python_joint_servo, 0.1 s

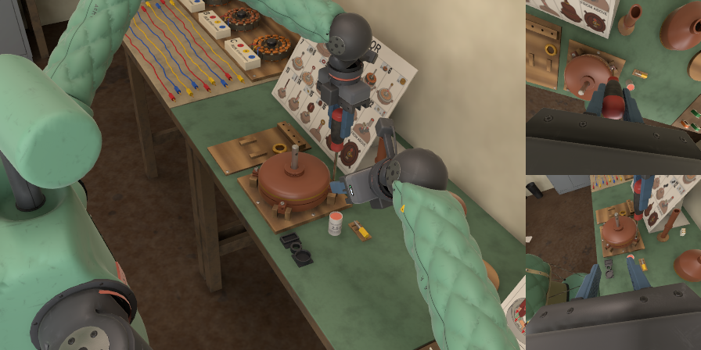R joints 108 61 -89 128 -53 51 -27, 576 -97 244, 2 77 -64, 100 -2 0, 46. L joints 132 34 -118 111 121 -78 71, 677 88 213, 0 1 -100, 10 -100 -1, 29. Torso joints 444. Camera 59 -757 963, 35 68 -65, 89 -46 -1
right.servo_j([1.884, 1.072, -1.550, 2.240, -0.921, 0.895, -0.463])
right.gripper.move(0.046)
left.servo_j([2.302, 0.598, -2.052, 1.936, 2.106, -1.363, 1.232])
left.gripper.move(0.029)
torso.move(0.444)

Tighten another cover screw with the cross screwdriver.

left.servo_j([2.371, 0.565, -2.140, 1.933, 2.165, -1.309, 1.721])
left.gripper.move(0.000)
